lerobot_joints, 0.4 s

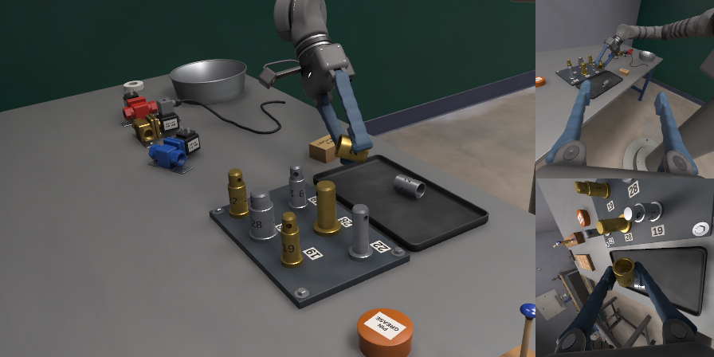R joints 42 68 -53 104 -100 52 45, 570 -287 99, 44 56 -71, -43 -56 -71, 35. L joints 13 37 -5 121 -98 90 -76, 412 108 243, 3 -97 -24, -100 -3 1, 124. Camera 1342 37 481, -75 -48 -45, -50 86 -8
{"right_j1.pos": 42.3, "right_j2.pos": 67.8, "right_j3.pos": -53.1, "right_j4.pos": 103.9, "right_j5.pos": -100.5, "right_j6.pos": 52.0, "right_j7.pos": 45.3, "right_grip.pos": 28, "left_j1.pos": 13.1, "left_j2.pos": 36.9, "left_j3.pos": -5.2, "left_j4.pos": 121.3, "left_j5.pos": -97.8, "left_j6.pos": 89.9, "left_j7.pos": -75.7, "left_grip.pos": 100}

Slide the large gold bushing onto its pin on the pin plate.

{"right_j1.pos": 42.9, "right_j2.pos": 65.5, "right_j3.pos": -52.2, "right_j4.pos": 99.2, "right_j5.pos": -95.6, "right_j6.pos": 50.6, "right_j7.pos": 19.2, "right_grip.pos": 0, "left_j1.pos": 13.1, "left_j2.pos": 36.9, "left_j3.pos": -5.2, "left_j4.pos": 121.3, "left_j5.pos": -97.8, "left_j6.pos": 89.9, "left_j7.pos": -75.7, "left_grip.pos": 100}
